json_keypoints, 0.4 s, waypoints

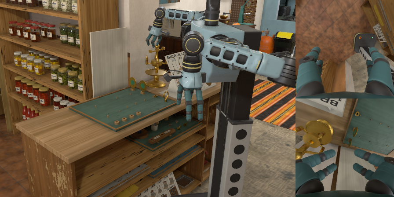R 208 -607 319, 19 -14 -97, 56 83 -1, 37, tips 19 -26 110, 19 27 112, -19 26 111, -19 -26 111. L 262 429 336, 0 0 -100, 0 -100 0, 112, tips 19 66 131, 19 -66 131, -19 -66 131, -19 66 131. Base. Camera 552 1350 751, -15 -92 -37, -99 16 1
{"right": {"points": [185.4, -590.6, 435.3, 192.6, -630.7, 318.9, 224.1, -583.6, 318.5], "thumb": [18.7, -25.8, 110.5], "index": [18.6, 27.1, 112.0], "middle": [-18.6, 26.2, 111.0], "ring": [-18.6, -26.2, 110.8]}, "left": {"points": [262.4, 428.5, 455.5, 262.3, 362.8, 335.5, 262.3, 494.5, 335.6], "thumb": [18.6, 66.1, 131.0], "index": [18.6, -66.1, 131.0], "middle": [-18.6, -66.1, 131.0], "ring": [-18.6, 66.1, 131.0]}, "base": [0.0, 0.0, 0.000]}

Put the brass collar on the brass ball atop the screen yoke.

{"right": {"points": [217.2, -513.6, 389.4, 226.3, -541.0, 270.4, 238.2, -494.1, 270.4], "thumb": [18.6, -23.0, 108.8], "index": [18.6, 22.5, 109.0], "middle": [-18.6, 22.4, 108.7], "ring": [-18.6, -22.4, 109.0]}, "left": {"points": [262.5, 428.5, 455.5, 262.4, 362.6, 335.5, 262.4, 494.3, 335.5]}}
